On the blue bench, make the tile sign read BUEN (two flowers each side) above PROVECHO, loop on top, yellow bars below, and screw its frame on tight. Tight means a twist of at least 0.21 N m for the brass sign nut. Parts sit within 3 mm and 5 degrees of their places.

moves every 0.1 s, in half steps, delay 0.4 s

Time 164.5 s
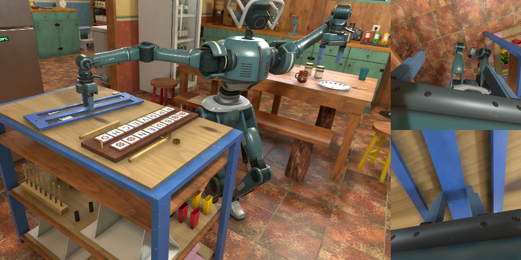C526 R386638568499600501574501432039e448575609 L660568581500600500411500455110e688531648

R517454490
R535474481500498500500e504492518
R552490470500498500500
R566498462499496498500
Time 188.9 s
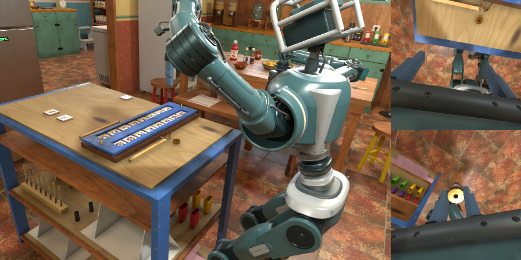C526 R605619599501600500596499529027e678574575 L498568470500600500559500581110e504531398

R368498470501468502500
R368500470501466502500e367512533
R371500471501466502500
R368498470501466502500
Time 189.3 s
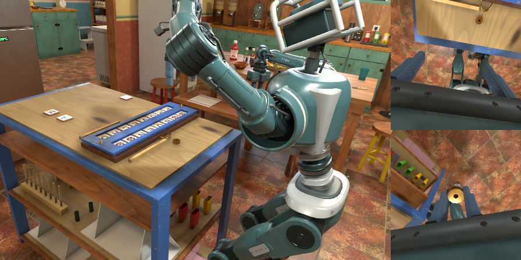C526 R576619593501600500585499552027e652581592 L498568470500600500558500581110e504531398

R368500470501466502500e370490494
R368500470501466502500e371480482
R369498472501466502500e377480470
R369500472501466502500e380488458
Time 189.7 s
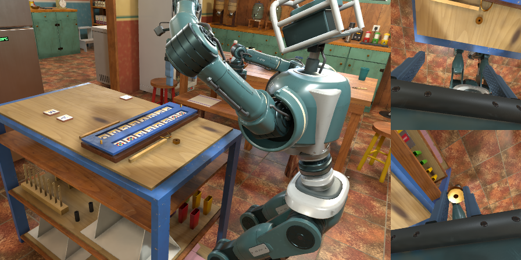C526 R547619586501600500569500573027e622583597 L498568470500600500558500581110e504531398

R367500473501466502500
R370500474501468502500
R382500477502470504500
R397500481502474504500
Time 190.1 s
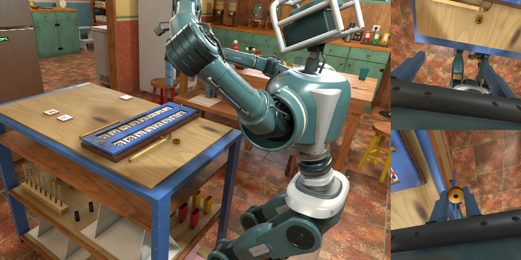C526 R518619580501600500548500588027e594579590 L498568470500600500559500581110e503531398

R428500488501482502500
R457502494501488502500
R483504502
R495506503
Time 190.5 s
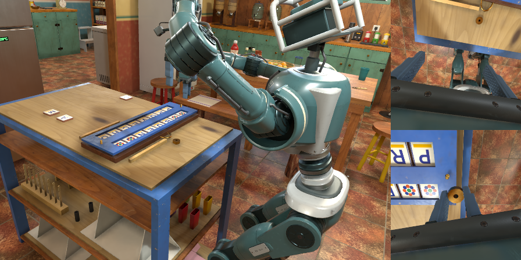C526 R494619575501600500528500596027e569576573 L498568470500600500558500581110e503531398

hold
hold
hold
R510504502
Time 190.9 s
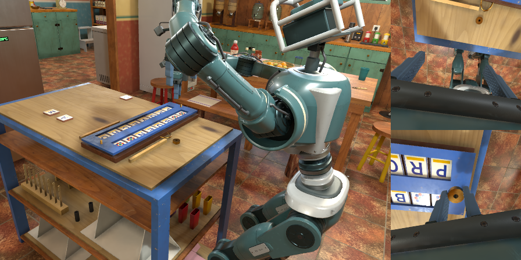C526 R490620574500600500525500597027e564575567 L498568470500600500558500581110e503531398

R517512503
R521518503
R521520501
R513518500
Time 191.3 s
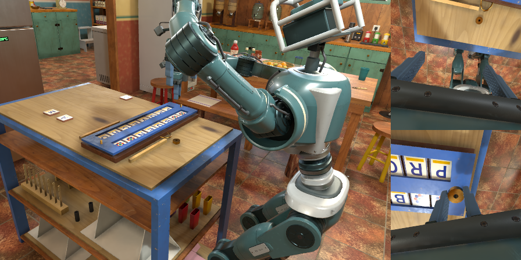C526 R491620574500600500525500597027e565575568 L498568470500600500558500581110e503531398

R504514500
R502512499502500499500
R500510500
R501510502
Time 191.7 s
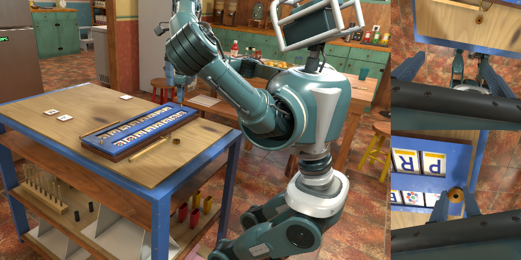C526 R495625575499600500525500597027e569578573 L498568470500600500558500581110e503531398

R500508500
R500506500
hold
hold
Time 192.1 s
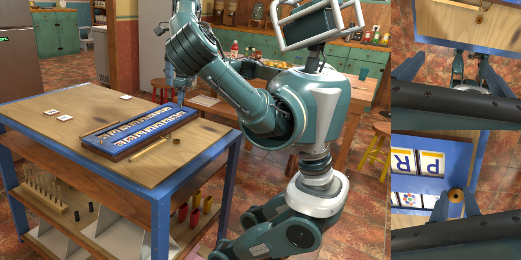C526 R495627575500600501525499597027e569579573 L498568470500600500558500581110e503531398

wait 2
L500502500500498500500
L499504503500492500500
L496506506498486501500e495506507
L495508507498482501500
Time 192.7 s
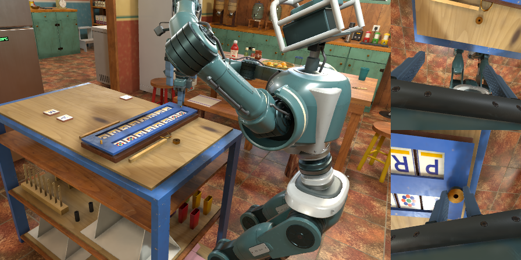C526 R495628575500600501525499597027e569580573 L498568470500600500558500581110e503531398

L495510509498478501500e490506511
R500498500 L494512510499472503500e486508513
L493516512497466504500e485510514
L494518514497462504500e485510519
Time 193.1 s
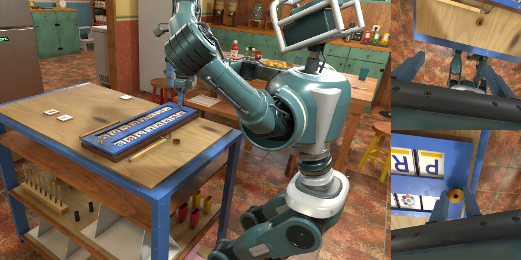C526 R495628575500600501525499597027e569580573 L497570471499600499549501587110e503531399

L493518517499460503500e483512519
L491520518499456503500e481514520
L491524518499450503500e481516520
L492526520500448504500e480518523
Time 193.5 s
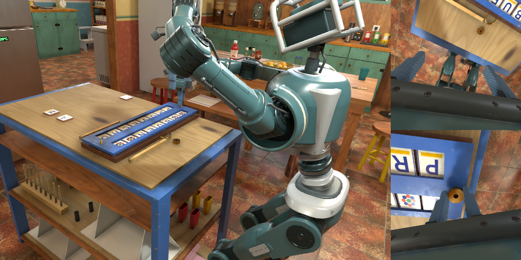C526 R495628575500600501525499597027e569580573 L496573474498600497527503596110e499533402

L493528521500446504500e478520524
L493530523500442504500e478522524
L493530523502440504500e479524526
L493532523502438504500e478528524
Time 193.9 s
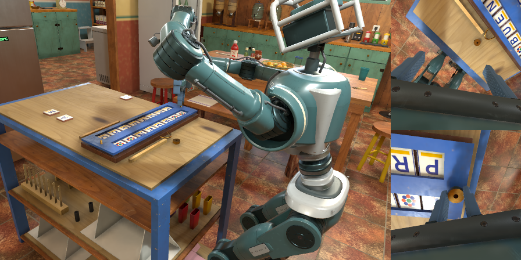C526 R495628575500600501525499597027e569580573 L494578479496600495485504599110e495537407

L494532525503438505500e479530526
L496534524503438505500e481532525
L498534523504436503500e482532522
L498534523505436502500e482534522
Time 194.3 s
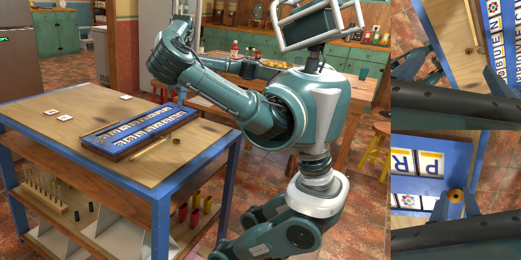C526 R495628575500600501525499597027e569580573 L492584483496600494447503585110e490542413

L498534523504438503500e484532521
L500532522504438503500e485534520
L501532521505440502500e485538520
L501532521505442502500e486538518
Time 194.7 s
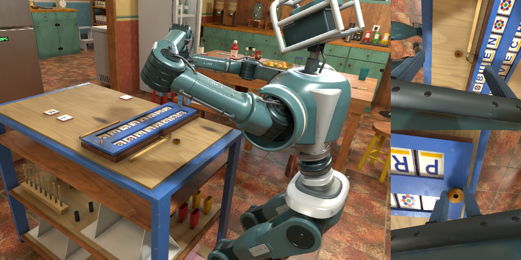C526 R495627575500600501525499597027e569580573 L491592489496600495414499550110e486549418

L502530519504444500500e489534514
L502528517504448500500e491532513
L502526517504450498500e493530512
L502524514504454498500e494526512
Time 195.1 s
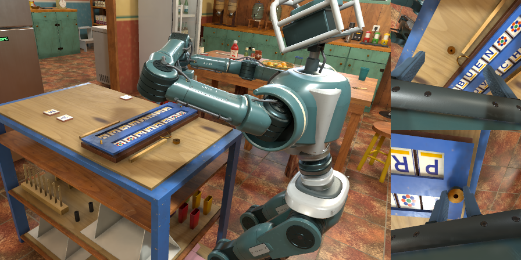C526 R495628575500600501525499597027e569580573 L491599493497600496400497507110e483557423

L502522513502460499500e495526507
L503518512502464499500e495524509
L503516510502468499500e496522506
L502514508502474499500e497518504
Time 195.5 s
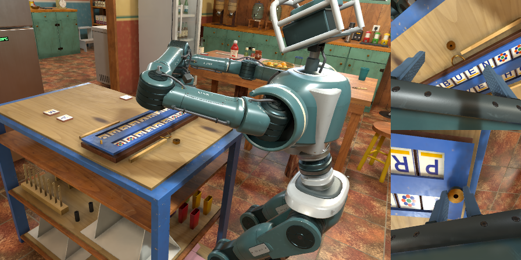C526 R495628575500600501525499597027e569580573 L492605497499600498406498465110e481564425

L503512505502480499500e498516505
L502508504502484499500
L501504502500490500500
hold
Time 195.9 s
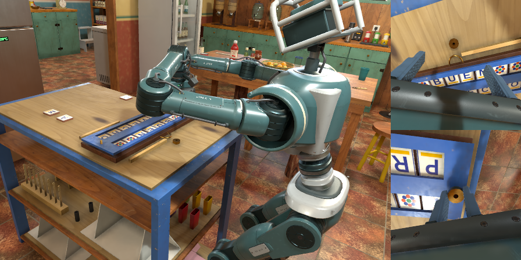C526 R495628575500600501525499597027e569580573 L492609499500600500417500445110e481568427

hold
L500502500500500500460
L500506500500504500460
L502514499500508500460
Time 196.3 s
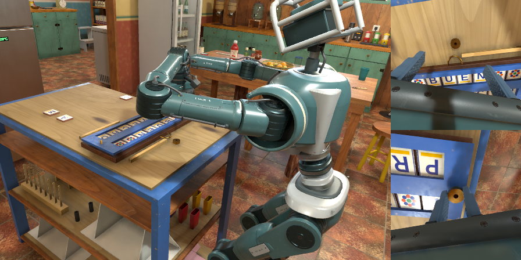C526 R495628575500600501525499597027e569580573 L492609500500600500420500440110e480570428

L504526498500512500460
L504538498500514500460
L503550496500514500500
L503556496502512499500
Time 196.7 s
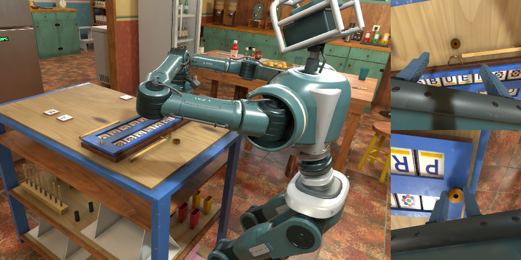C526 R495628575500600501525499597027e569580573 L492611500500600500419500442086e480570427

L502556499502510499500
L502554499500508500500
L502548499
L502544499
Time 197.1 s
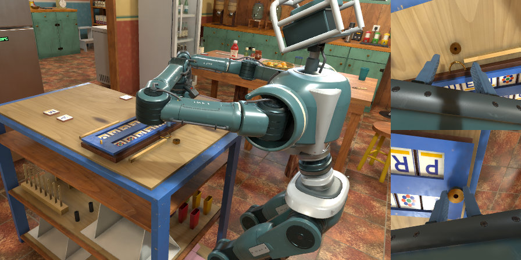C526 R495628575500600501525499597027e569580573 L493621499500600500413500450050e480575426

L500538500
L500530500
L500522500
L500516500500500500472
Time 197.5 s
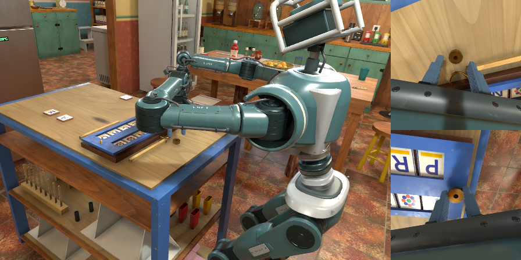C526 R495628575500600501525499597027e569580573 L493634499500600500411500454046e480581426

hold
hold
hold
L500500500
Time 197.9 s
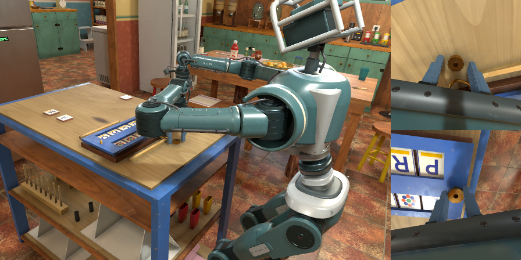C526 R495628575500600501525499597027e569580573 L493638499500600500411500453037e480583426

hold
L500498500
L500490500
L500476500500498500500
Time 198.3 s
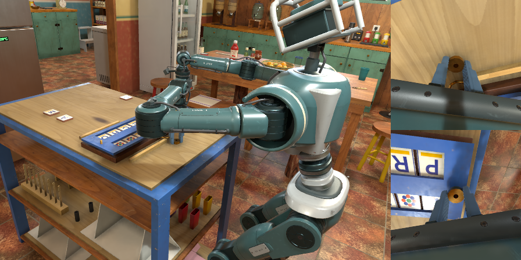C526 R495628575500600501525499597027e569580573 L493638499500600500411500453027e480583426

L495454498500492500500
L485434496500482500500
L471430490500464500500
L457440485500444500500
L447462481500430500500
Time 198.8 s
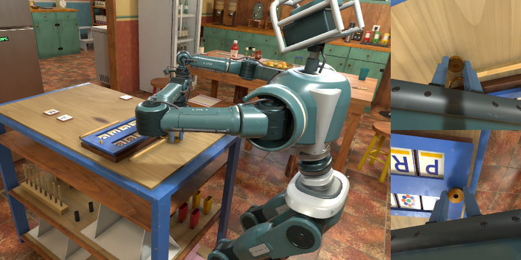C526 R495628575500600501525499597027e569580573 L493632499500600500413500451027e480581425

L439484480498422501500
L439496479498418501500e502492481
L440500478498420501500e502492481
L439500479500420500500e502496481
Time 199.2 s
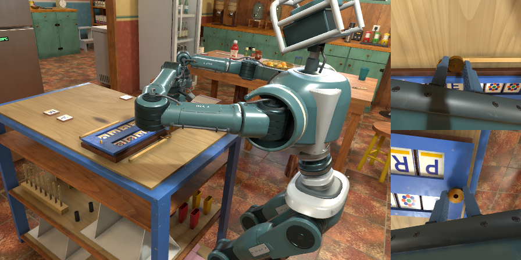C526 R495628575500600501525499597027e569580573 L484620496500600501438501421027e480576422

L439500479500418500500
L439502479498418501500
L439502479498418501500
L439500479499420503500
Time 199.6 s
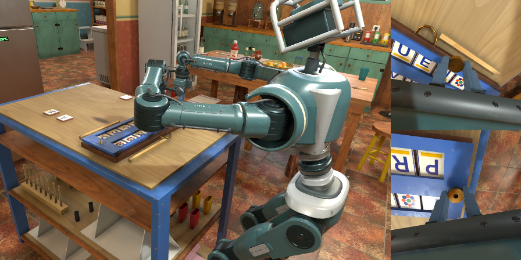C526 R495627575500600501525499597027e569580573 L471619492501600500496500400027e480574418

L439500479499420503500
L440500478500418500500
L441500479500418500500
L439500479499418503500
